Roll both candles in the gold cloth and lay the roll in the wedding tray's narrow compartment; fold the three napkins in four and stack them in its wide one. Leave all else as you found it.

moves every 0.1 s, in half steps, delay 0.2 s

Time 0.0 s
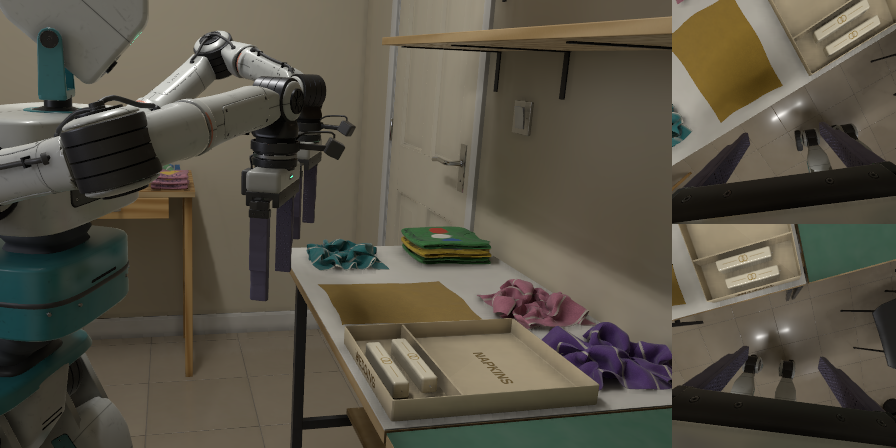C513 R474582487500600500483500401128e437526423 L482582573500600500483500401128e432500627

hold
B500500503
B500500510
B500500521
R501500502 B500500532
L499500503 B500500542
B500500551
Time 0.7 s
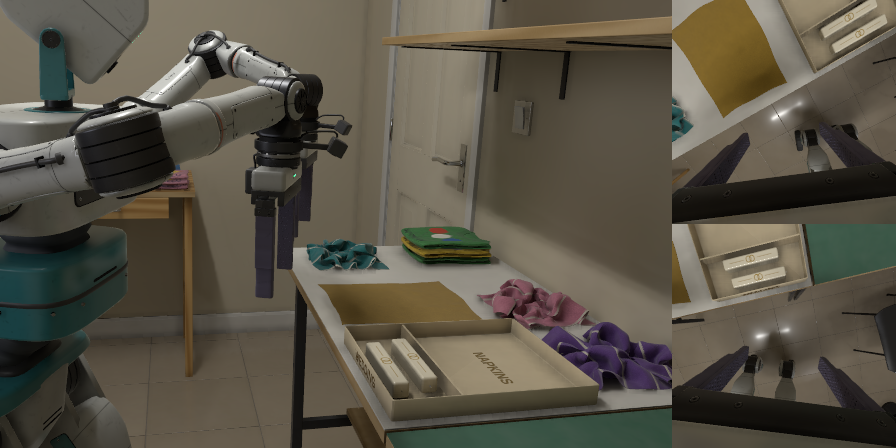C513 R476582492500600500487500401128e440526425 L480582578500600500487500401128e429500629

B500500558
B500500565
R499500503 B500500571
L498500501 B500500575
B500500577
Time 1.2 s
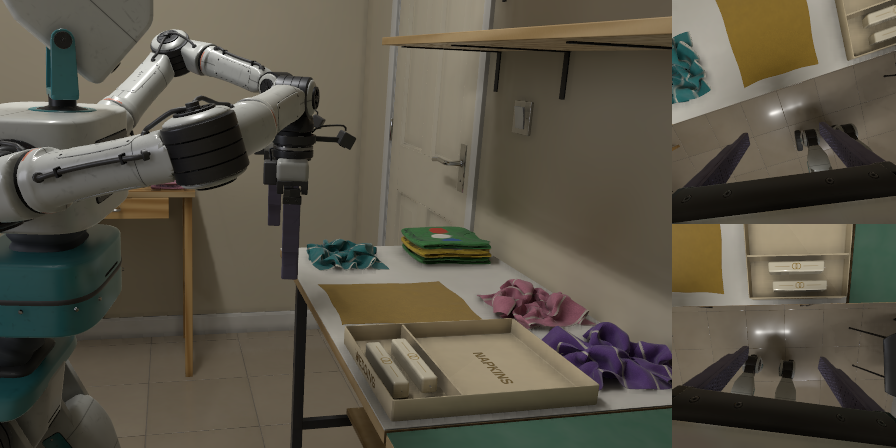C513 R480582515500600500509500400128e458526441 L465582600500600500509500400128e406500639

B500500579
B500500579
B500500577
B500500574
B500500569
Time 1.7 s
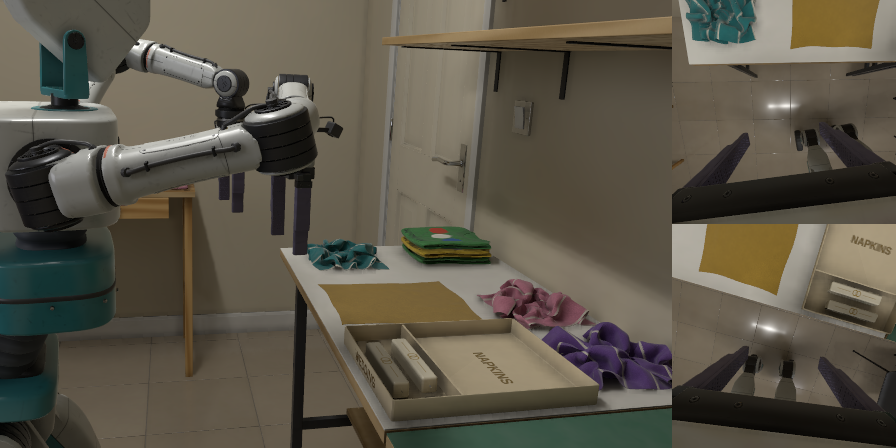C513 R476582548500600500537500407128e477526471 L437582625500600500538500407128e369500644

B500500563
B500500556
R502500499 B500500549
B500500540
L502500499 B500500530
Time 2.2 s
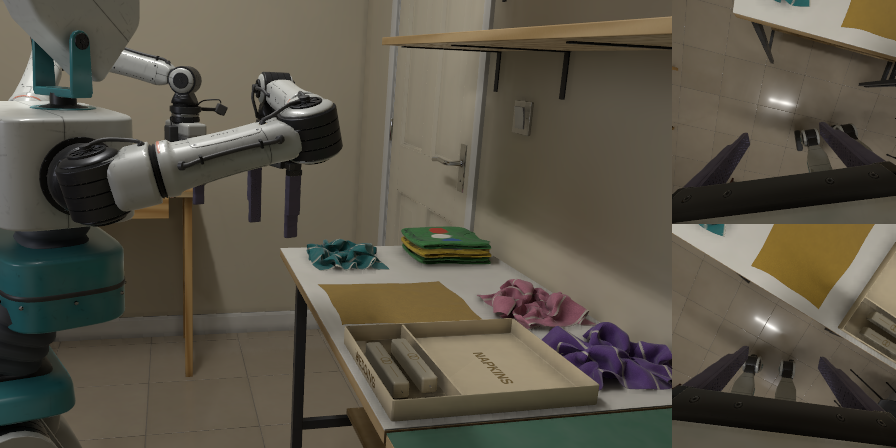C513 R467582573500600500559500419128e486526500 L410582638500600500559500419128e338500640

R501500497 B500500519
B500500508
L502500499 B505500501
B514500500
B526500500
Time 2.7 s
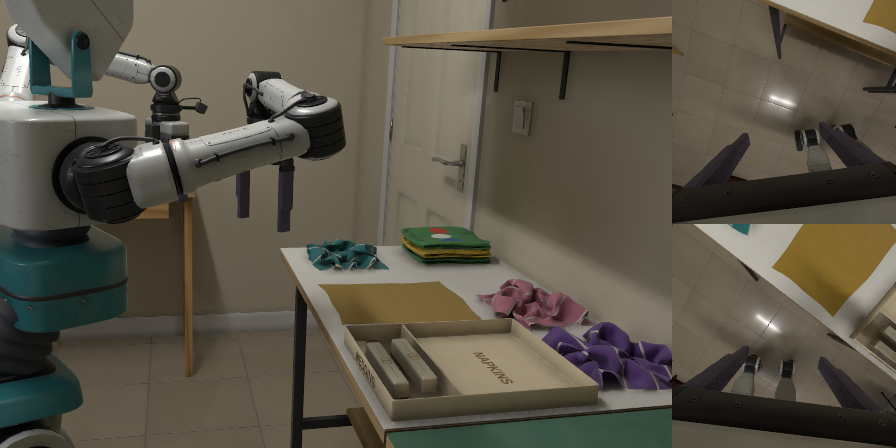C513 R462582580500600500565500424128e488526511 L401582641500600500565500424128e327500637

R503502503 B538500500
B548500500
B555500500
B561500500
L501500502 B564500500
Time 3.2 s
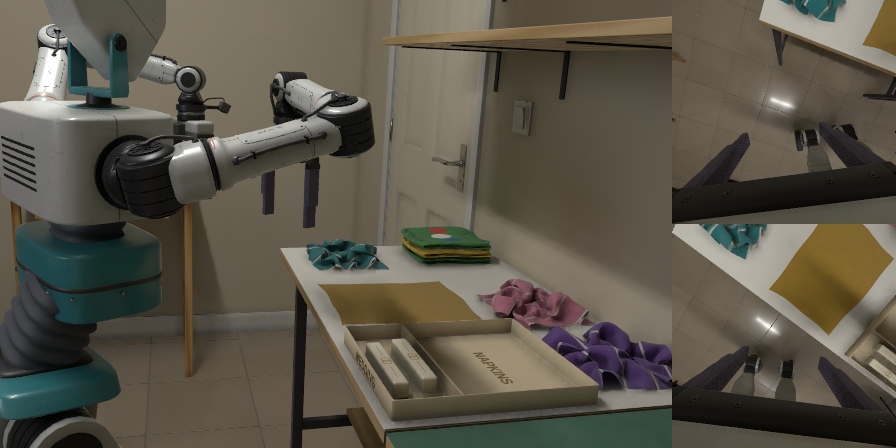C513 R477582593500600500565500424128e500526521 L415582653500600500565500424128e339500647

B565500501
B563500501
B560500500
B554500500
B546500500
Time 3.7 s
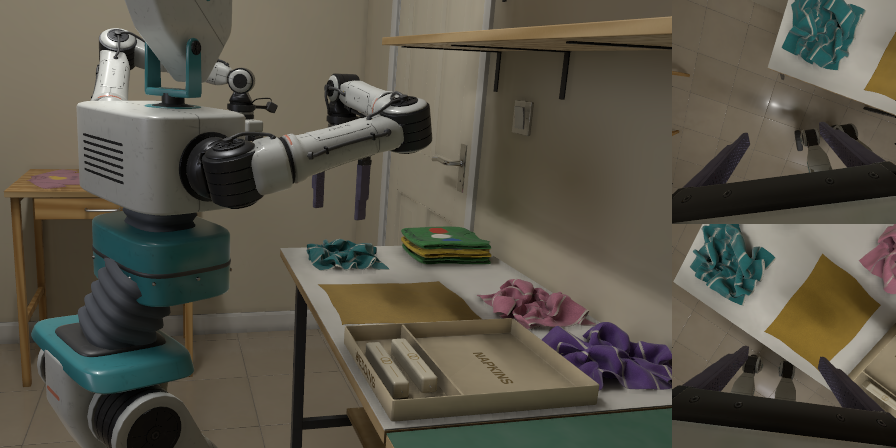C513 R506582617500600500565500424128e531526548 L444582678500600500565500424128e370500674

B537500500
B526500500
B514500500
B504500497
B500500487
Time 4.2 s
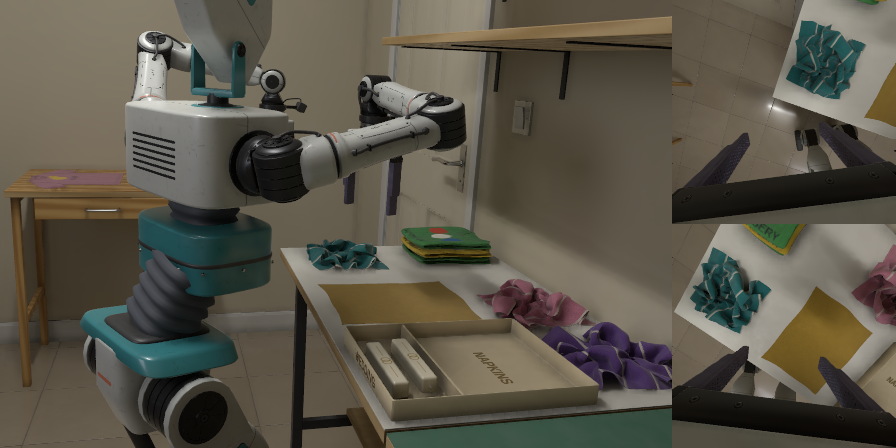C513 R519582629500600500565500424128e544526559 L458582690500600500565500424128e383500685

B499500473
L504500498 B500500458
R503500497 L504500498 B500500446
B501500436
B501500431
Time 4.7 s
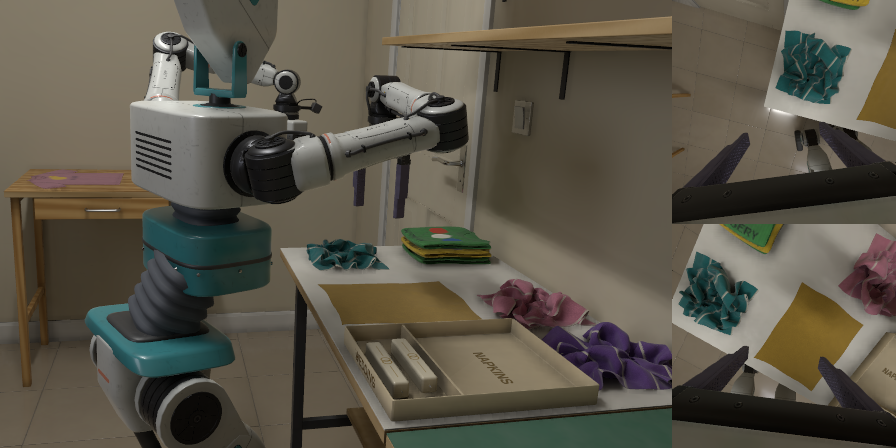C513 R524582620500600500558500418128e544526551 L469582686500600500558500418128e393500688

B500500429
B500500430
B500500435
B500500443
B500500454
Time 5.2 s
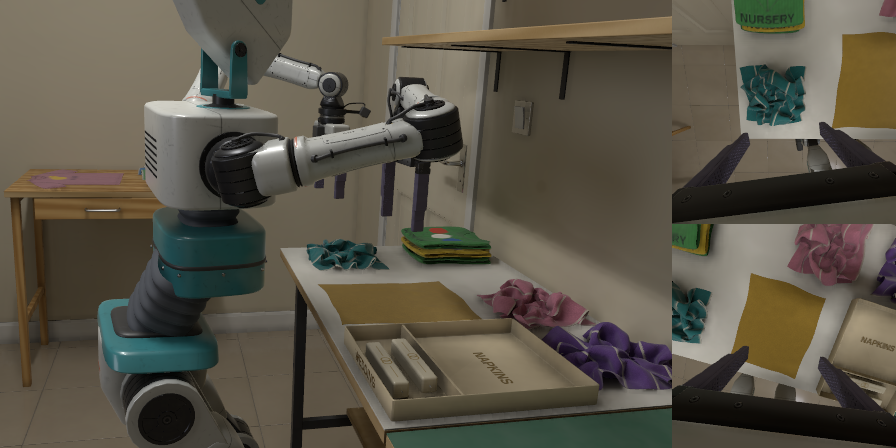C513 R534582592500600500534500406128e535526521 L498582671500600500535500406128e425500692

B500500468
R501500502 B500500483
hold
R499500503 L499500503
hold
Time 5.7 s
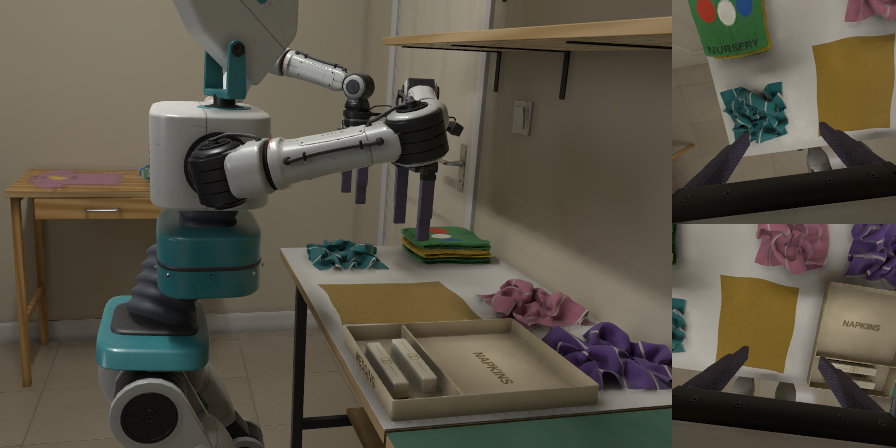C513 R536582578500600500522500402128e526526505 L510582661500600500522500402128e443500691

L498500501
hold
hold
hold
R498506479500514500497
R492512457500528500494
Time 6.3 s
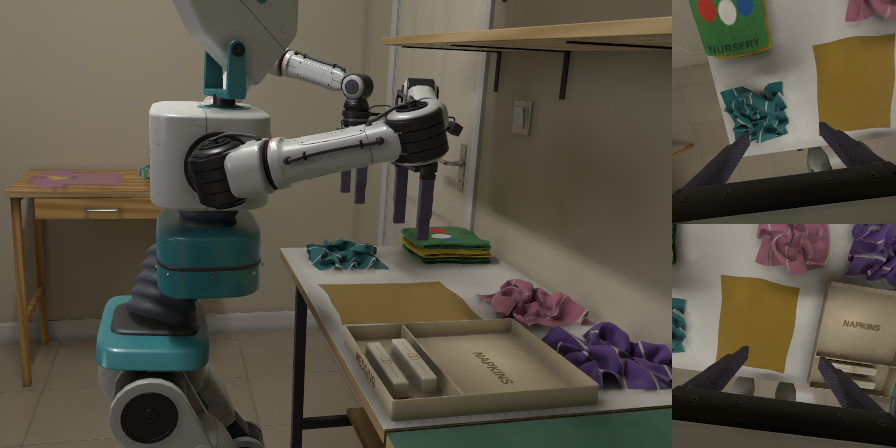C513 R536582579500600500522500402128e527526505 L510582661500600500522500403128e443500692

R492514447500534500500
R493512449500534500491
R492512451500534500500
R492512451498532501497
R491512449499532503500
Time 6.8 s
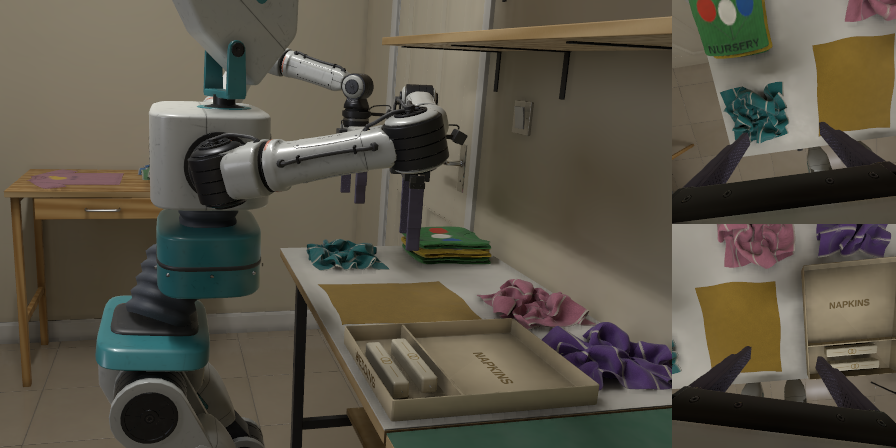C513 R534585566501600500492500400119e524527492 L510582661500600500522500403128e443500692

R491512449501534502496
R493514449500534500500
R494514450500532500497
R492512451498532501500
R491512449498534501497e475500457
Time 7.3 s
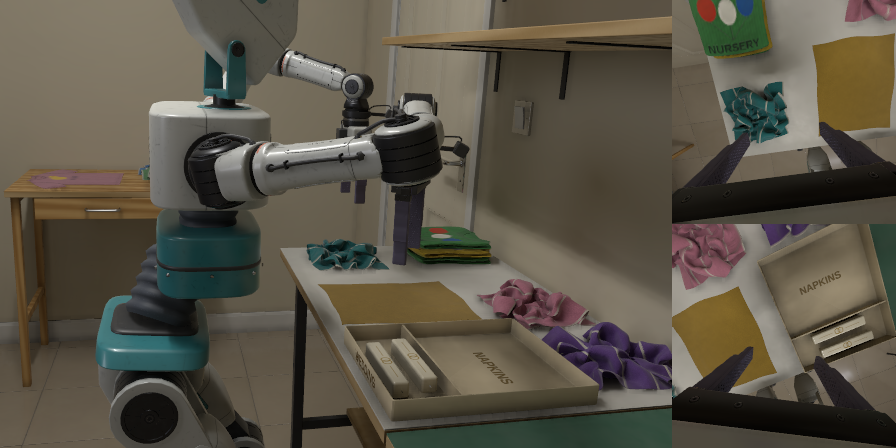C513 R532588552500600501462501408109e519530478 L510582661500600500522500403128e443500692

R493512449500534500500
R493512449500532500497
R492514451498532501500
R492514451498532501497
R491512449500534500500
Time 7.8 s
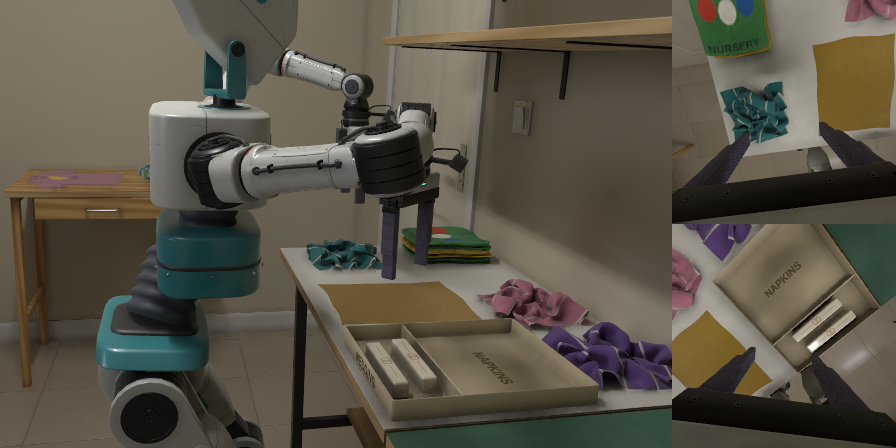C513 R530592539500600500435500424103e512532466 L510582661500600500522500403128e443500692

R493514449500534500496
R495526452500530500500
R495540454498528501497
R495546454498528501500
R493546455500528500496
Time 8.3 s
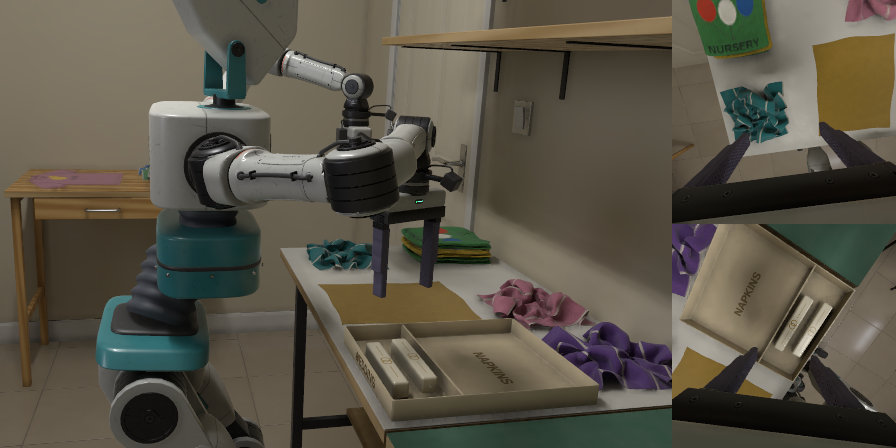C513 R528598525500600500415500447093e502537455 L510582661500600500522500403128e443500692

R493544455500528500500
R493544455500528500496
R495546454500528500500
R497542458500526500500
R497526473500516500500
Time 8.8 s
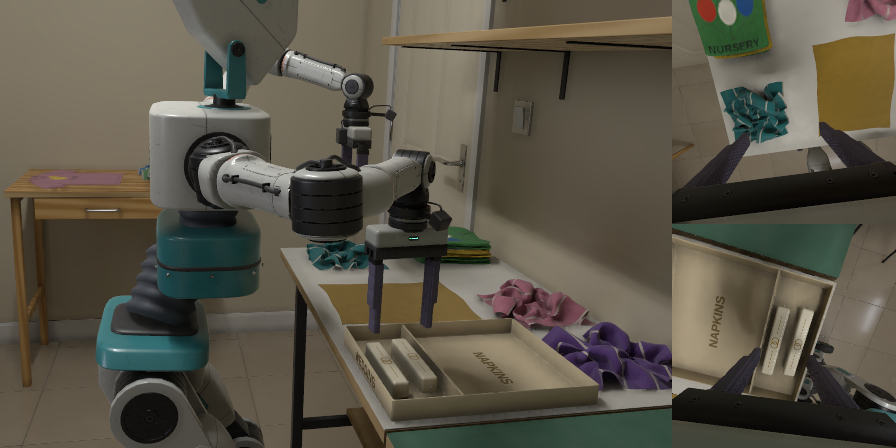C513 R527610514500600500405500469085e493542448 L510582661500600500522500403128e443500692

hold
hold
hold
R500500500
hold
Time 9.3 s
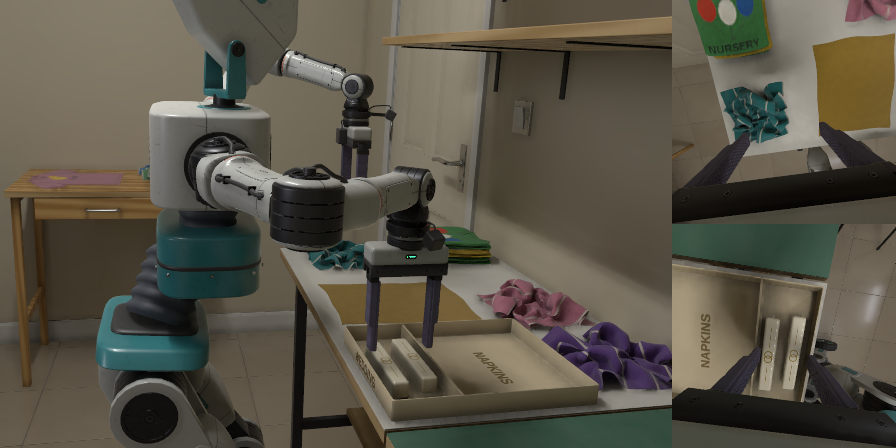C513 R526614509500600500402500478085e488544445 L510582661500600500522500403128e443500692

R498502501
R500506504
R501508506
R501510506
R500510504
R498510505
R498510505498500501500
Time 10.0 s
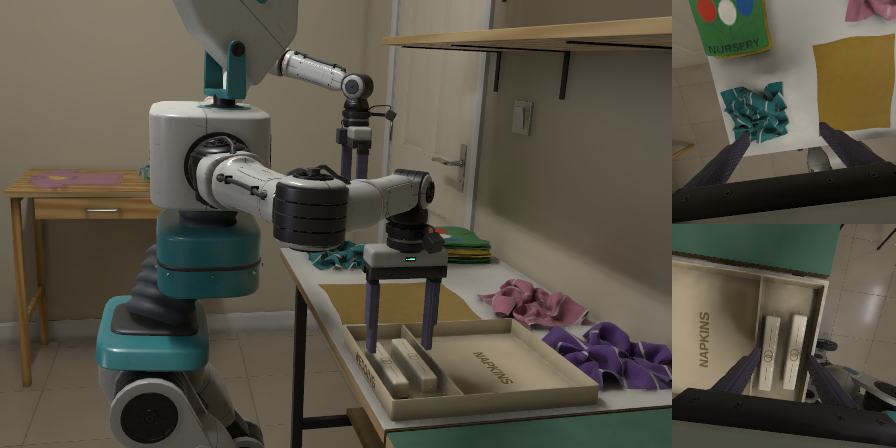C513 R526616511500600500402500478085e489544445 L510582661500600500522500403128e443500692

R499510503
R500510500
R502510499
R502512499
R500512500
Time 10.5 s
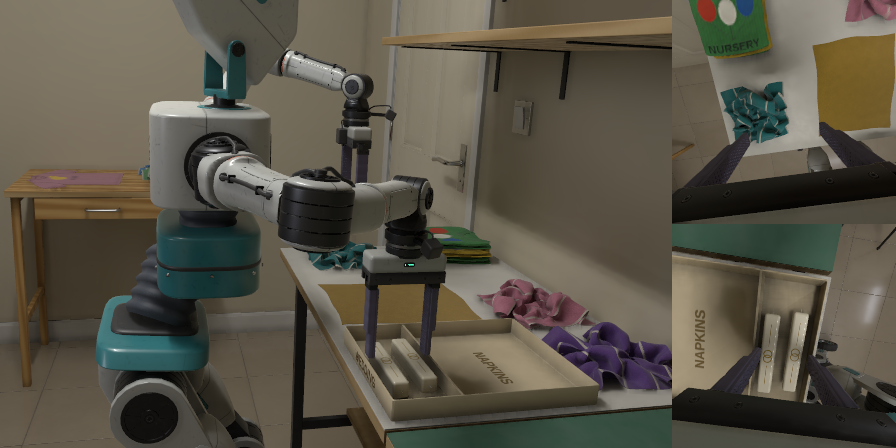C513 R526619511500600499402499478085e490545446 L510582661500600500522500403128e443500692

R500500500
hold
hold
hold
hold
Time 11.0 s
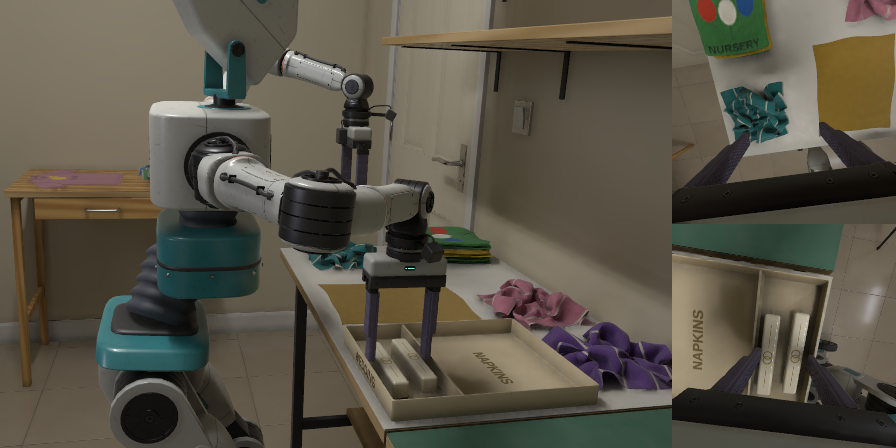C513 R526620511499600499402499478085e490545446 L510582661500600500522500403128e443500692

hold
R500500500500500500497
R501500502
R501500502502500499496
R503500501
R503498501
R503498501
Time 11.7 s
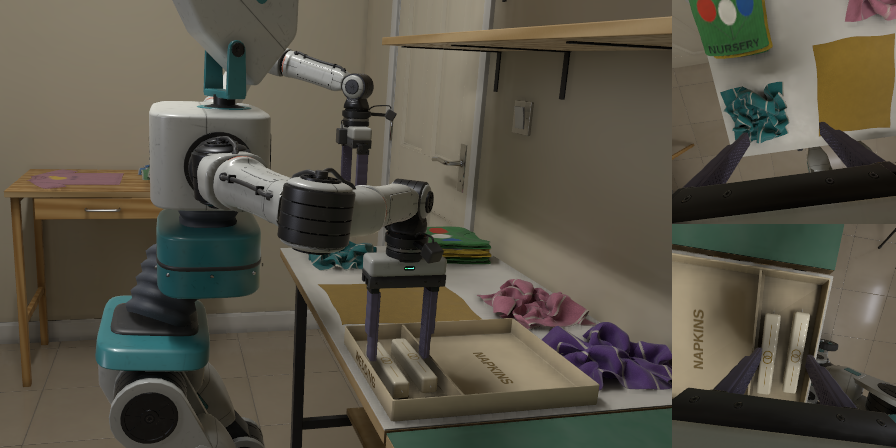C513 R526620512500600500402500478081e490545446 L510582661500600500522500403128e443500692

hold
R502500499
hold
R503504501
R501508502
R500510500
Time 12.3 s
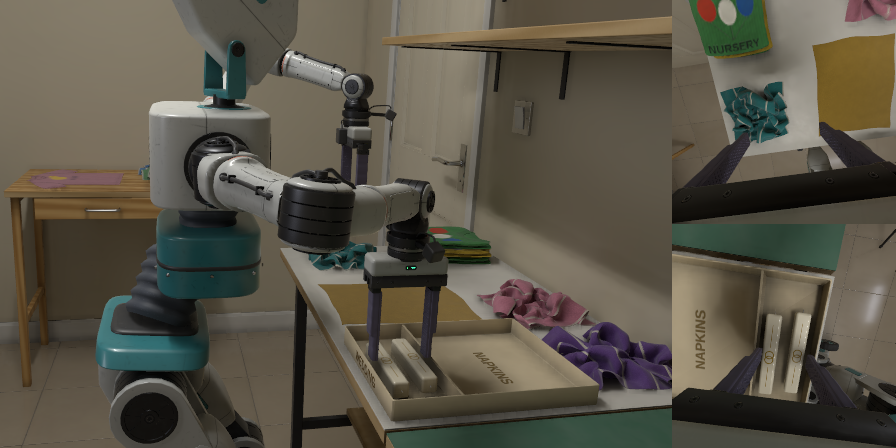C513 R527619512500600500402500478081e490545446 L510582661500600500522500403128e443500692

R499512498
R500512500
R500510500
R500510500
R500510500
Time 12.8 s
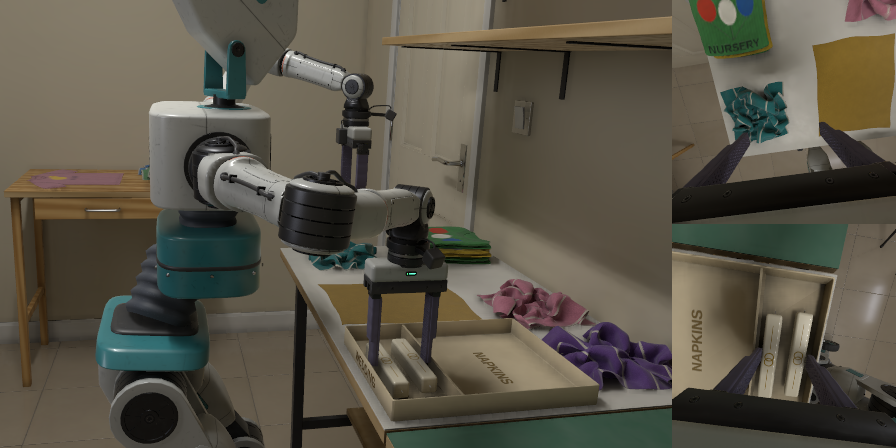C513 R527622512500600500402500478081e491546446 L510582661500600500522500403128e443500692

R500510500
R500512500
R500512500
R500510500
R500510500
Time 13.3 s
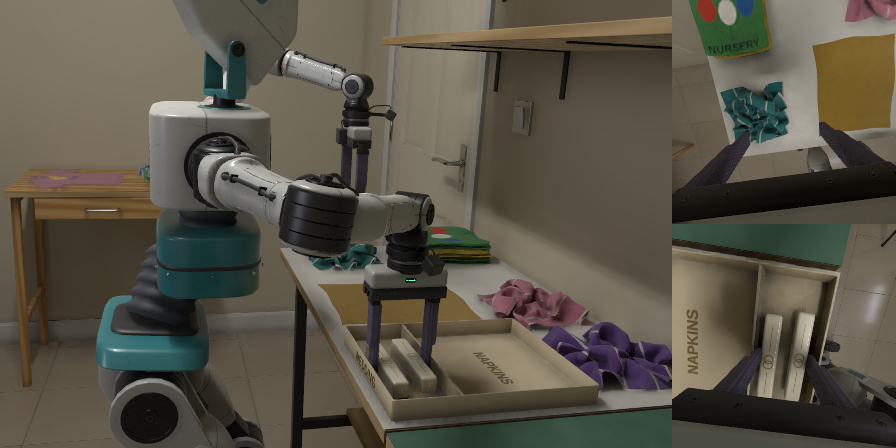C513 R527625512500600500402500478081e491546447 L510582661500600500522500403128e443500692

R500510500
R500510500
R500510500
R500500500
hold
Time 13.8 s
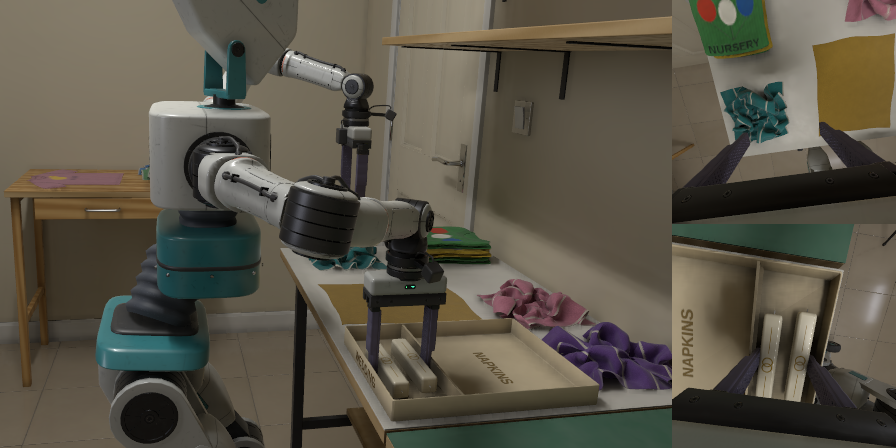C513 R527627512500600500402500478081e491547447 L510582661500600500522500403128e443500692

hold
hold
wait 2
R500496500499502498495
R500494500
R500494500500500500492
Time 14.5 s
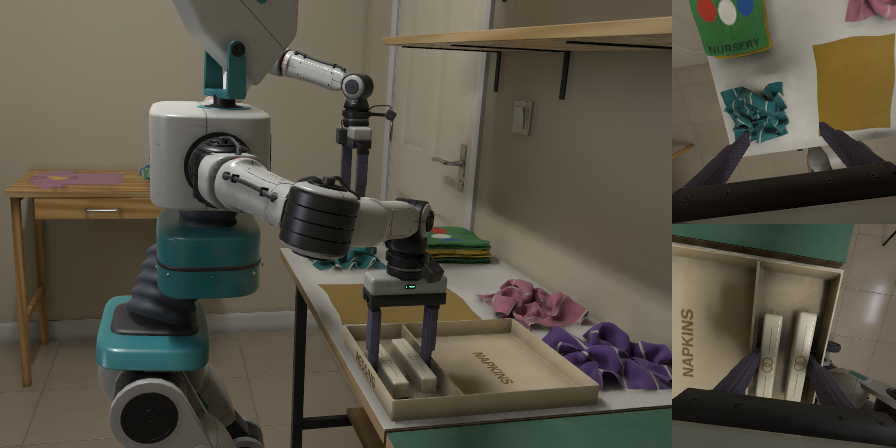C513 R527627512500600500402500478081e491547447 L510582661500600500522500403128e443500692

R500498500500500500495
hold
hold
R500500500500500500495
hold
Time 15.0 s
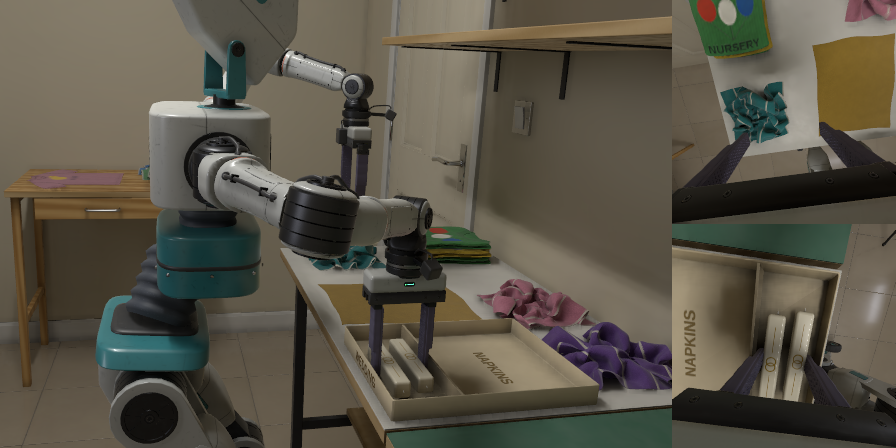C513 R527626512501600500402501479071e491547447 L510582661500600500522500403128e443500692

R500500500500500500495
hold
R500500500500500500495
hold
R500500500500500500494
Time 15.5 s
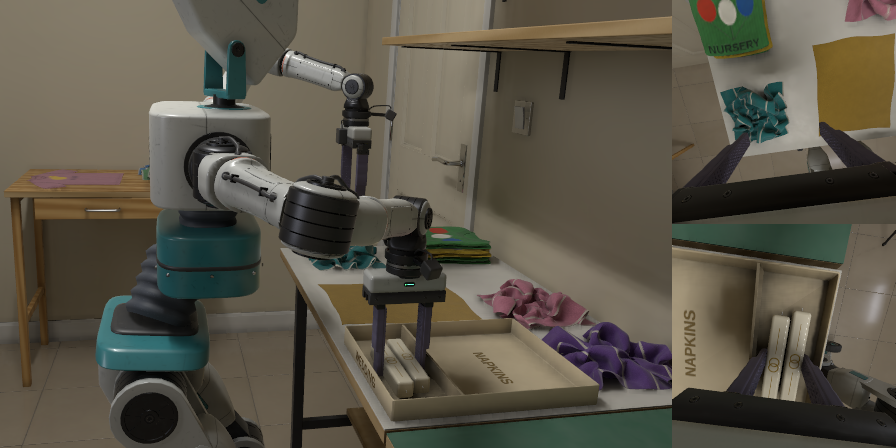C513 R527626512501600500402501479061e491547447 L510582661500600500522500403128e443500692

hold
hold
hold
R500500500500500500504
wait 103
R500492500501498502500
R499482498
R500476500
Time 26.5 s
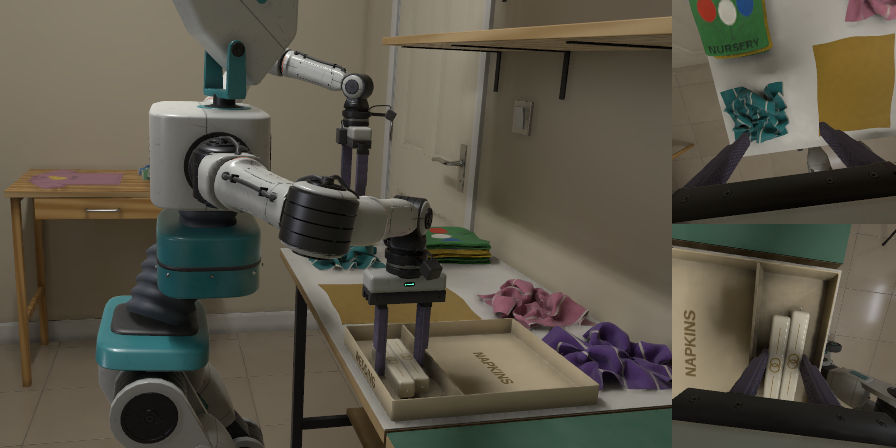C513 R527626512500600500402500479056e491547447 L510582661500600500522500403128e443500692

R501476502
R501468506
R501458513
R500452515
R502454521
